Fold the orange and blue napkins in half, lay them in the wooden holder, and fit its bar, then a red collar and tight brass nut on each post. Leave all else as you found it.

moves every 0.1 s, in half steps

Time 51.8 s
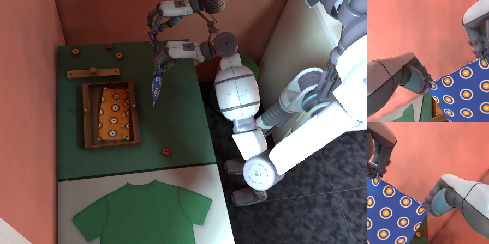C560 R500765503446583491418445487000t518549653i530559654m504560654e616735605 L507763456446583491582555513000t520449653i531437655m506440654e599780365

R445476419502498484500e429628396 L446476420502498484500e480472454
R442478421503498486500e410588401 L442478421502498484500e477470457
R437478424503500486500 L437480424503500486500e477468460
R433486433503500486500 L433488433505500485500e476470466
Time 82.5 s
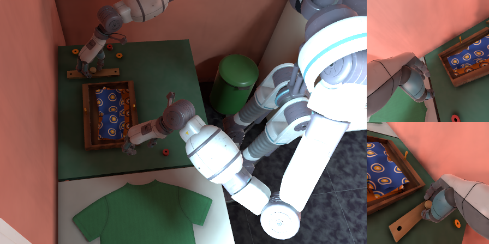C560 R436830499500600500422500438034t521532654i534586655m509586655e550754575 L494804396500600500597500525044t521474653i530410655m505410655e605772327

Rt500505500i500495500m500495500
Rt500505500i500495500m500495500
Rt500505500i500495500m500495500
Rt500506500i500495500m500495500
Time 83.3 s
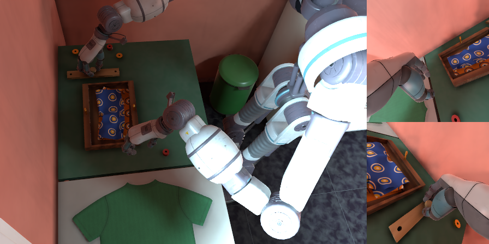C560 R436830499500600500422500438017t522540653i534576654m509578654e550754575 L494804396500600500597500525044t521474653i530410655m505410655e605772327

Rt502526491i498492497m500489496
Rt502522492i498490497
Rt501515495i499492497m499492497
Ri499491497
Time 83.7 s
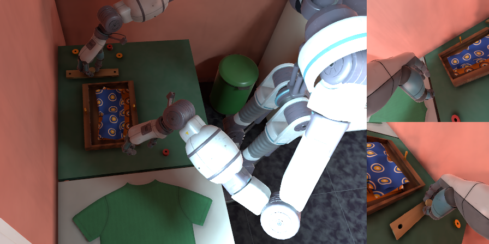C560 R436830499500600500422500438012t522543652i534576654m509576654e550754575 L494804396500600500597500525044t521474653i530410655m505410655e605772326

hold
Ri498493498
hold
R500498500
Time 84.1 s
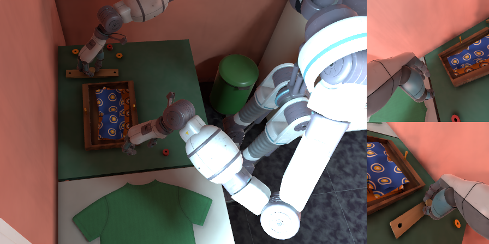C560 R436830499500600500422500438012t522544652i533576654m508576654e550754575 L494804396500600500597500525044t521474653i530410655m505410655e605772326

R500486500
R500468500
R500450500
R502438499t501515495i499491497
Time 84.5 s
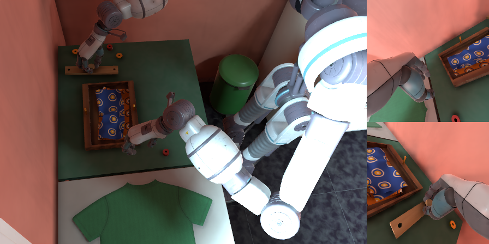C560 R436822499500600500422500438012t522544652i533576654m508576654e550752576 L494804396500600500597500525044t521474653i530410655m505410655e605772326

R505426492t501518494i499490497m500491496
R511422481t501520493i498489497m500490496e490472518
R522438457t502522492i498489496m500489495
R531460437m500489496
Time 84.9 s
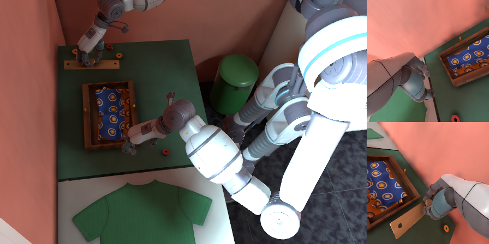C560 R440808493500600500422500438011t522544652i534575654m508576654e549747580 L494804396500600500597500525044t521474653i530410655m505410655e605772326

R541486424501498497500
R540496422
R541502419500498500500
R541504419
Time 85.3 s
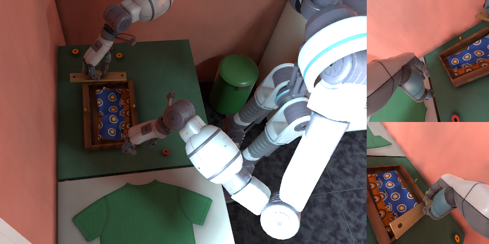C560 R448808476500600500422500437011t522544652i534575654m508576654e548752575 L494804396500600500597500525044t521474653i530410655m505410655e605772326

R540502422
R540502422
R536502430500498500500
R530504443
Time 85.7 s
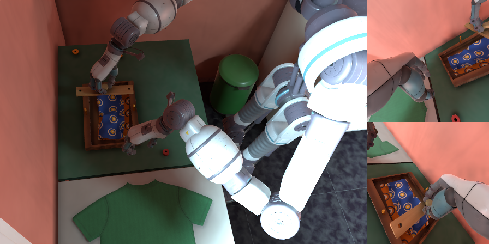C560 R456808461500600500423500436011t522544652i534575654m508576654e547758567 L494804396500600500597500525044t521474653i530410655m505410655e605772327

R521502458
R517502470
R509500485
hold
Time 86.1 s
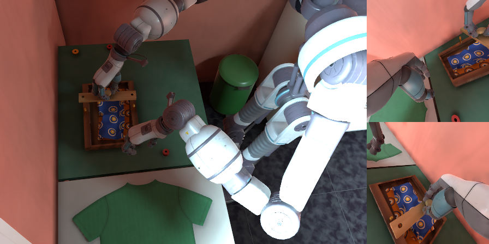C560 R459808455500600500423500436011t522544652i534575654m508576654e547760563 L494804396500600500597500525044t521474653i530410655m505410655e605772327

hold
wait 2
R504500488499498498500
R507500474
R509500466501496497500
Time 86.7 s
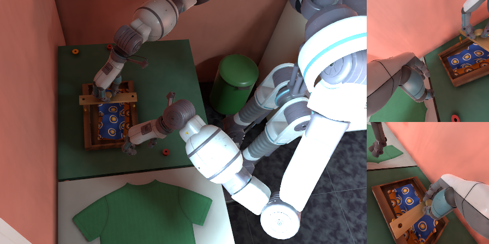C560 R460808452501600500424501435011t522544652i534575654m508576654e546761562 L494804396500600500597500525044t521474653i530410655m505410655e605772326

R508500464502496496500
R505504475
R503508486499498498500
R503508493
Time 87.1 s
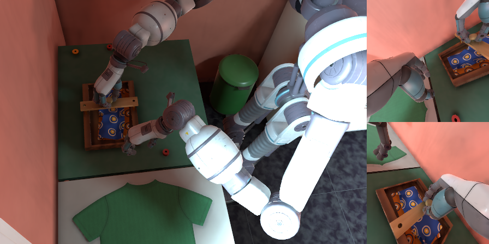C560 R461810447503600500425503434011t522544652i534575654m508576654e544762558 L494804396500600500597500525044t521474653i530410655m505410655e605772326

hold
hold
Rt501521493
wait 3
R499500503
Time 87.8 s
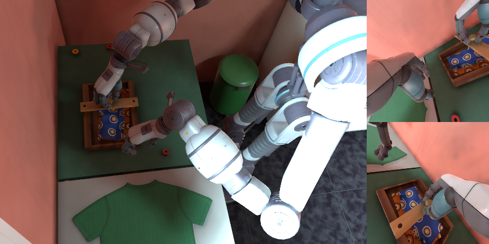C560 R461810447503600500425502434011t522544653i534575654m508576654e544762558 L494804396500600500597500525044t521474653i530410655m505410655e605772326

R499502503
R500502500502502499500
R500504500
R500506500500500500500
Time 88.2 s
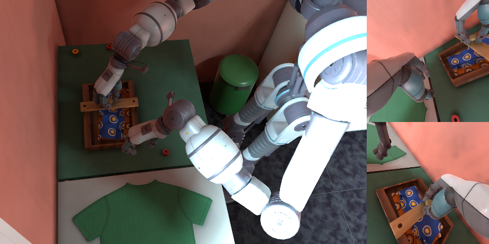C560 R461811448503600501425503434011t522544653i534575654m508576654e544763557 L494804396500600500597500525044t521474653i530410655m505410655e605772327

R500510500
R500508500
R500506500
R500506500
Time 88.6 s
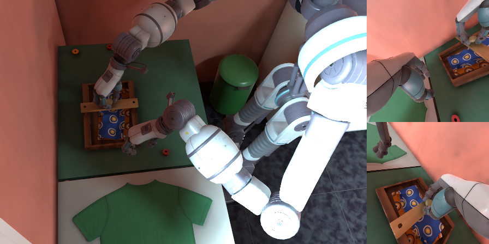C560 R461812448503600501425503434011t522544653i534575654m508576654e545763557 L494804396500600500597500525044t521474653i530410655m505410655e605772326

R501506502
R499502503
R499500506
hold
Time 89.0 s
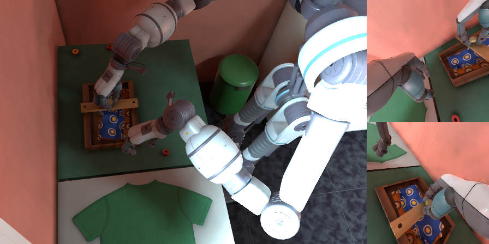C560 R461813448503600501425503434011t522544653i534575653m509576654e545763558 L494804396500600500597500525044t521474653i530410655m505410655e605772326

R501500497
R502500492
R502500492
R501500494
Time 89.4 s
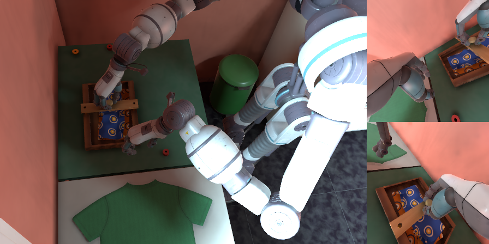C560 R461813447503600501425503434011t522544653i534575653m508575654e545764557 L494804396500600500597500525044t521474653i530410655m505410655e605772326

R500502500
R499504503
R499506503
R499506503
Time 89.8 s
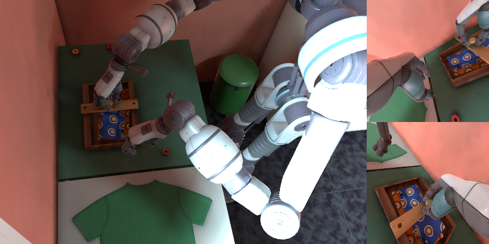C560 R461814447503600501425503434011t522543653i534575653m508575654e545764557 L494804396500600500597500525044t521474653i530410655m505410655e605772327

R500504500
R500502500
Re498494504
hold
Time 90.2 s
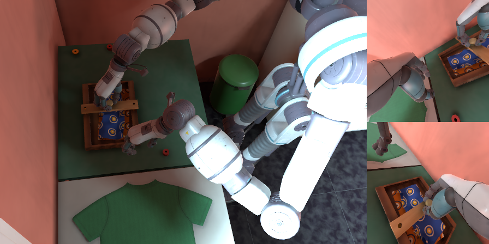C560 R461814447503600501425503434011t522543653i534575653m508575654e545763557 L494804396500600500597500525044t521474653i530410655m505410655e605772327

hold
R502504499
R501504497
R501504497
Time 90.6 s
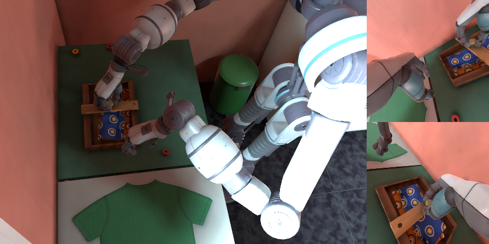C560 R461815447503600501425503434011t522543653i534575653m508575654e545763557 L494804396500600500597500525044t521474653i530410655m505410655e605772327

R499504498
R497504499
R498502501
R498502504
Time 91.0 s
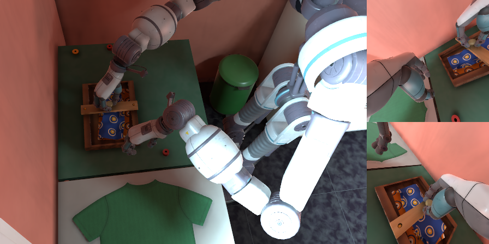C560 R461816447503600501425503434011t522543653i534575653m508575654e545763557 L494804396500600500597500525044t521474653i530410655m505410655e605772327

R499502506
R502502503
R504502502
R504504500t500521492i498489496
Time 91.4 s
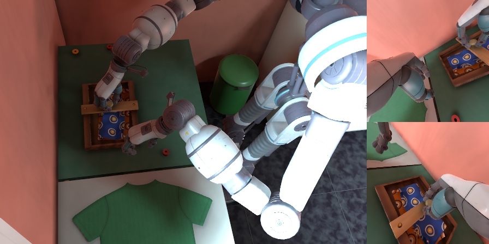C560 R461816448503600501425503434011t522544653i534575653m508576654e545764557 L494804396500600500597500525044t521474653i530410655m505410655e605772327

R503504498
R501504497
R500506500
R498508501
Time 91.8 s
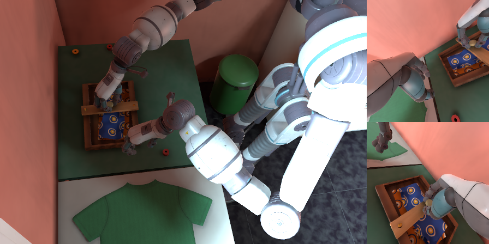C560 R461817448503600501425503434011t522544652i534575653m508576654e546764557 L494804396500600500597500525044t521474653i530410655m505410655e605772327

R498508501
R500508500
R500508500
R500506500
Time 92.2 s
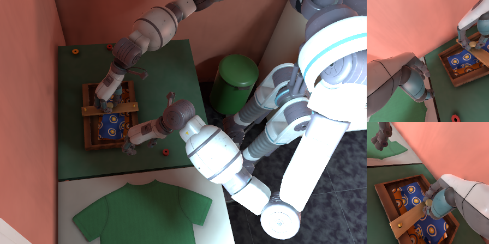C560 R461819448504600501425503434011t522544652i534575653m508575654e546764557 L494804396500600500597500525044t521474653i530410655m505410655e605772327

hold
hold
R500506500
R500512500
R500514500
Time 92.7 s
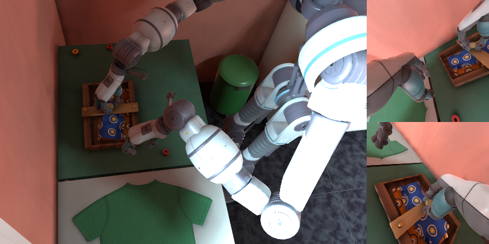C560 R461821448504600501425503434011t522544652i534575653m508576654e546765556 L494804396500600500597500525044t521474653i530410655m505410655e605772327

R500512500t500516495i498492498m500492497
R500508500t500505498i499497499m500497499
Rt500499500i500501500m500501500
hold
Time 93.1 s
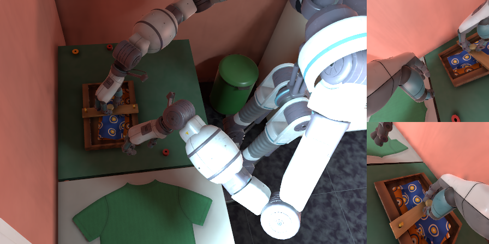C560 R461823448504600501425503434012t522542653i534574653m508575654e547765556 L494804396500600500597500525044t521474653i530410655m505410655e605772327

Ri500502500
Rt500500499m500501500
Rt500498500i500504500m500503500
Rt500491500i500509501m500508500
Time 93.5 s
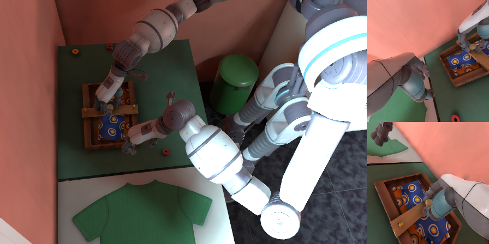C560 R461822448503600501425503434016t522541652i534577653m508578654e547765556 L494804396500600500597500525044t521474653i530410655m505410655e605772327

Rt500487500i500515501m501513500
Rt500487501i499516501m501515500
Ri500507500m501507500
Ri500500501m500501500
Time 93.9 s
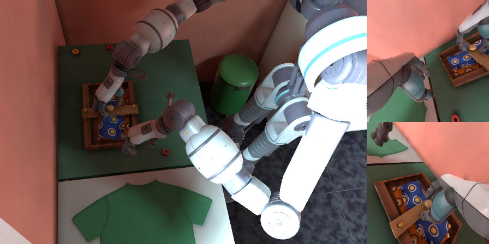C560 R461822448503600501425503434046t521527653i533594654m509593654e547765556 L494804396500600500597500525044t521474653i530410655m505410655e605772327

Rt500499500i500496500m500497500
hold
Ri500499500
hold
hold
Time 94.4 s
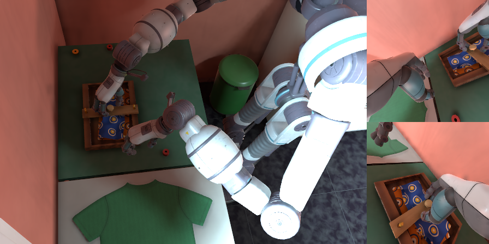C560 R461822448503600501425503434044t521526653i534590655m509590654e547765556 L494804396500600500597500525044t521474653i530410655m505410655e605772327

R500484500
R498466501
R498446508500502500500
R499440520500504500500i500499500
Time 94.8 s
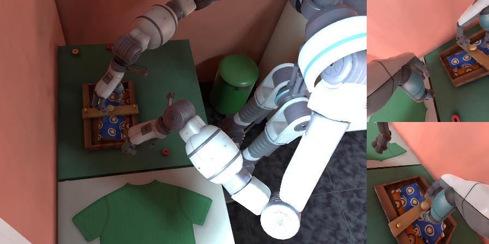C560 R461814449503600500424503435044t521526653i534590655m509590654e546764557 L494804396500600500597500525044t521474653i530410655m505410655e605772327

R496452553500510500500
R491470582500516500500
R488488603500520500500
R486496609500522500500e533474567
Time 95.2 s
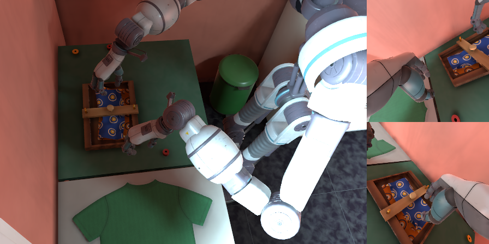C560 R459808466502600500417502444044t521526653i534590655m509590654e550759568 L494804396500600500597500525044t521474653i530410655m505410655e605772326

R486500609500522500500e535472566
R485500607501522502500e536472560
R487500606501522502500
R488502607501522502500
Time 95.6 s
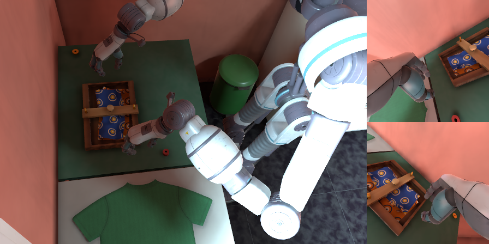C560 R456808489502600500409501459044t521526653i534589655m509590654e558753581 L494804396500600500597500525044t521474653i530410655m505410655e605772326

R488502607500522500500
R488500607500522500500
R486500609501522502500
R487502606503522501500
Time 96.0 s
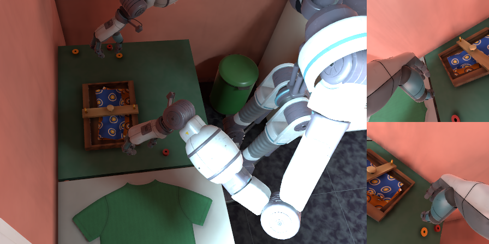C560 R453808512501600500404501474044t521526653i534589655m509590654e566747591 L494804396500600500597500525044t521474653i530410655m505410655e605772326

R487502606503522501500
R487506606501522502500e527464538
R489524597500520500500
R489542583500518500500
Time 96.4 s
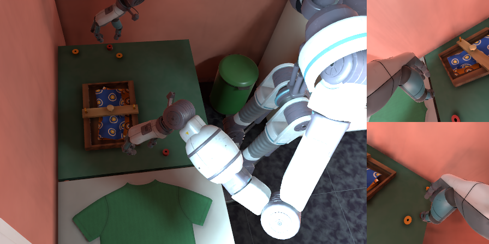C560 R451811533501600500401501489044t521526653i534589655m509590654e571741599 L494804396500600500597500525044t521474653i530410655m505410655e605771326

R494558554
R496560527501506502500
R500550507
R500536500
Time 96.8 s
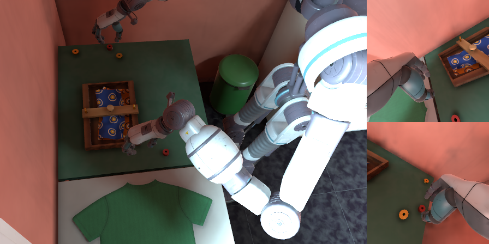C560 R450823538501600500400501493044t521526653i534589655m509590654e574744597 L494804396500600500597500525044t521474653i530410655m505410655e605772326

R499516498
hold
R500502500
hold
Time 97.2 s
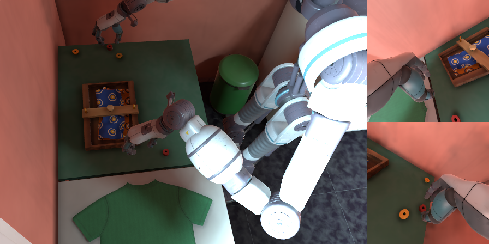C560 R450824538500600500400500493044t521526653i534589655m509590654e574745597 L494804396500600500597500525044t521474653i530410655m505410655e605772327

hold
hold
R500512500
R500524500
R501532497
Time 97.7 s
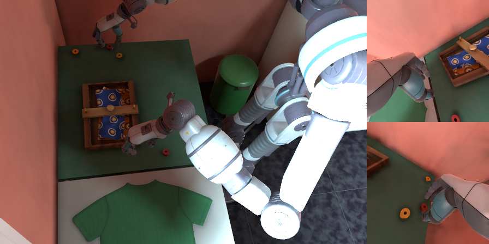C560 R450828538500600500400500493044t521526653i534589655m509590654e574747596 L494804396500600500597500525044t521474653i530410655m505410655e605772327

R499530498
R500530500
R500526500
R502514499
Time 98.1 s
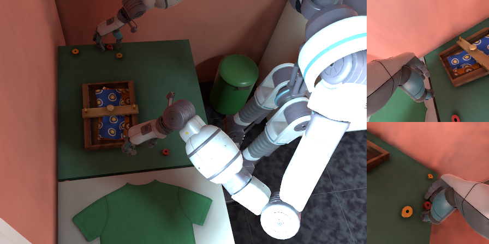C560 R450833538500600500400500493044t521526653i534589655m509590654e574750594 L494804396500600500597500525044t521474653i530410655m505410655e605772327

hold
Rt500502500i500498500m500499501
Rt500505500i500494500m500496500
Rm500495500
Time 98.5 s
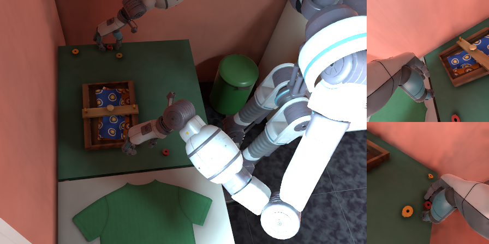C560 R450833538500600500400500493041t521527653i534587655m509589655e574750593 L494804396500600500597500525044t521474653i530410655m505410655e605772327

Rt500505500i500494500m500495500
Rt500506500i500494500m500495500
Ri500494500m500495500
Rt500506500i500494500m500495500
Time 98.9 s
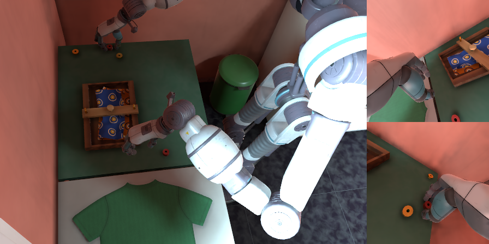C560 R451833538501600500400501493029t521530654i534578655m509581654e574750593 L494804396500600500597500525044t521474653i530410655m505410655e605772327

Rt500507500i500494500m500495500
Rt500508499i500494500m500495500
Rt500509499i500494500m500495500
Rt500508499i500494500m500495500
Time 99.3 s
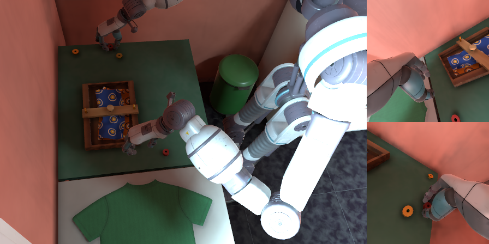C560 R450833538501600500400501493018t521536654i534572655m509576655e574750593 L494804396500600500597500525044t521474653i530410655m505410655e605772327

Rt500503500m500499500
Rt501509498i499496498m500497498
Rt501516495i498494497m499494497
Rt502522493i498491496m499491496
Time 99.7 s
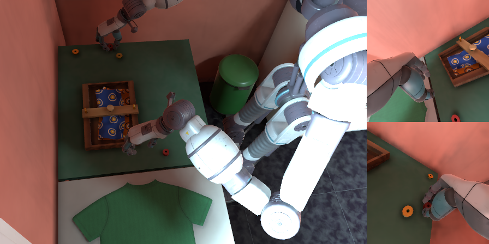C560 R450833538501600500400501493015t521537654i534570655m509575654e574750593 L494804396500600500597500525044t521474653i530410655m505410655e605772327

hold
Ri498490496m500490496
hold
hold
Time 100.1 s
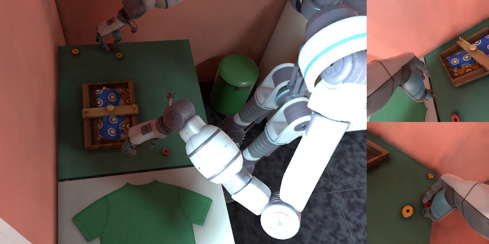C560 R450833538500600500400500493014t521538653i534570655m509575654e574750593 L494804396500600500597500525044t521474653i530410655m505410655e605772327

R498488501
R498472501
R498452501
R501438497
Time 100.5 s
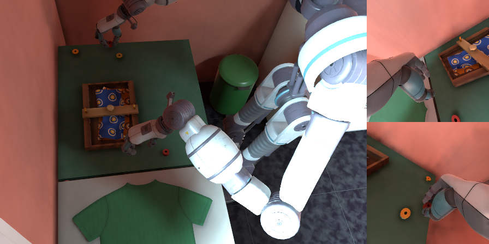C560 R450826538500600500400500493014t521538653i534570655m509575654e574747595 L494804396500600500597500525044t521474653i530410655m505410655e605772327

R500424488500496500500
R497418473500492500500
R490432447500486500500
R488452422499480498500e460498483
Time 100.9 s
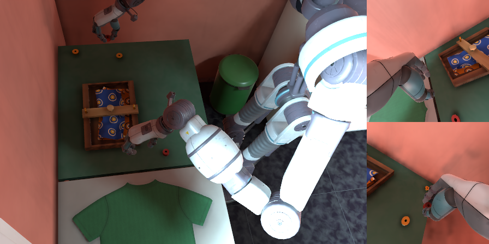C560 R449811530500600500401500485014t521538653i534570655m509575654e571742598 L494804396500600500597500525044t521474653i530410655m505410655e605771327

R484476405499474498500e454512470
R484490401500474500500e454522461
R486502400500474500500
R484500401500474500500
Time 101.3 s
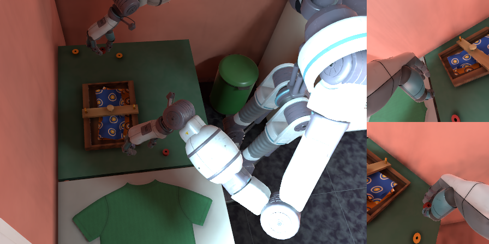C560 R446809509500600500406500467014t521538653i534570655m509575654e562746590 L494804396500600500597500525044t521474653i530410655m505410655e605772327

R484498401500472500500
R484500401500472500500
R484500401498474501500
R486500400498474501500
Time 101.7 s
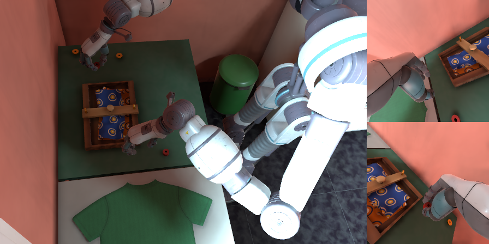C560 R442809489500600500414500449014t521538653i534570655m509575654e551751578 L494804396500600500597500525044t521474653i530410655m505410655e605772327

R486502400500474500500
R484500401500474500500
R484500401498474501500
R485500403498474501500
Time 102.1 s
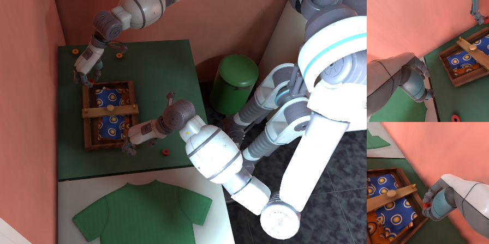C560 R439810467500600500425500433014t521538653i534570655m509575654e541754565 L494804396500600500597500525044t521474653i530410655m505410655e605772327

R486500404500474500500
R485498410500476500500
R488500422498480501500
R492502439498484501500
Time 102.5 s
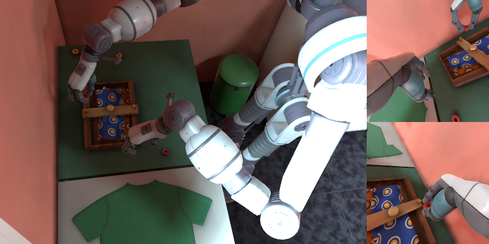C560 R436810449500600500438500422014t521538653i534570655m509575654e532755551 L494804396500600500597500525044t521474653i530410655m505410655e605772327

R495500456500488500500
R495496470500492500500e482492479
R497500485
hold
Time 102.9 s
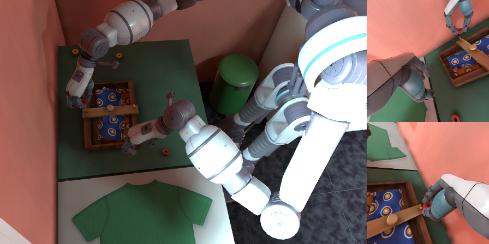C560 R435810444500600501441501419014t521538653i534570655m509575654e528754546 L494804396500600500597500525044t521474653i530410655m505410655e605772327

hold
hold
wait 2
Lt500501500i500498500
Lt500510501i501488502m501494501
